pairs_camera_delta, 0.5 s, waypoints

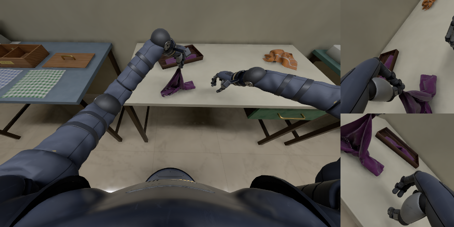R 262 -149 649, -6 40 92, -34 -87 36, 30, tips 15 24 124, 23 70 125, 7 69 125, -10 40 66, -21 39 60. L 57 -258 614, 10 41 91, -57 77 -28, 0, tips 12 -43 124, 22 -46 124, 7 -52 127, -10 -43 56, -22 -42 51. Base. Head 0 57. Camera 1402, 0 -54 -84

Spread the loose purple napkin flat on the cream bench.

R: position x=+0 y=+0 z=+0 grip=+1 thumb thumb_x=+0 thumb_y=+0 thumb_z=+0 index index_x=+0 index_y=+0 index_z=+0 middle middle_x=+0 middle_y=+0 middle_z=+0 ring ring_x=+0 ring_y=+0 ring_z=+0 little little_x=+0 little_y=+0 little_z=+0 | L: position x=+13 y=-17 z=-17 rotation rx=+0.5 ry=+0.4 rz=-0.3 thumb thumb_x=+7 thumb_y=-29 thumb_z=-14 index index_x=-3 index_y=+12 index_z=-6 middle middle_x=-3 middle_y=+17 middle_z=-10 ring ring_x=+0 ring_y=+0 ring_z=+0 little little_x=+0 little_y=+0 little_z=+0 | base forward=+0 left=+0 turn_left=+0.0
